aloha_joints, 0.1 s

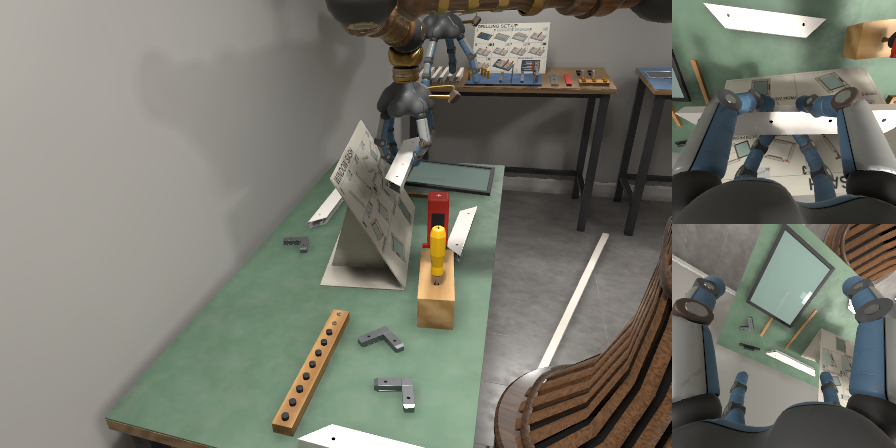R joints 58 94 -91 113 93 -88 -35, 627 -286 333, 0 0 -100, 0 100 0, 195, tips 0 -110 179, 109 0 179, 0 109 179, -109 0 179. L joints 39 93 -105 120 85 -76 50, 560 109 225, -1 1 -100, -86 50 1, 52, tips 0 36 177, 34 2 177, -3 -35 177, -35 -3 178. Torso joints 470. Base. Camera 83 1179 653, 48 -75 -46, -85 -52 -6
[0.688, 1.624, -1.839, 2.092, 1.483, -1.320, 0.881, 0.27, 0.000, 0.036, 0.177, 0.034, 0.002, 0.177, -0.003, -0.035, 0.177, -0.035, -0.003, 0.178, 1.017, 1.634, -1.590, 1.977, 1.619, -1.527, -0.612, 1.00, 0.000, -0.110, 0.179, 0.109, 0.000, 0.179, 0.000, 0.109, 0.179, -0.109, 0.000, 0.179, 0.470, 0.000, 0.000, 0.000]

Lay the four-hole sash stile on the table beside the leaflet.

[0.612, 1.569, -1.902, 2.073, 1.404, -1.286, 0.957, 0.19, -0.001, 0.025, 0.172, 0.019, -0.011, 0.170, 0.009, -0.018, 0.169, -0.016, 0.011, 0.168, 1.018, 1.648, -1.580, 1.977, 1.637, -1.531, -0.614, 1.00, 0.000, -0.110, 0.179, 0.109, 0.000, 0.179, 0.000, 0.109, 0.179, -0.109, 0.000, 0.179, 0.460, 0.000, 0.000, 0.000]
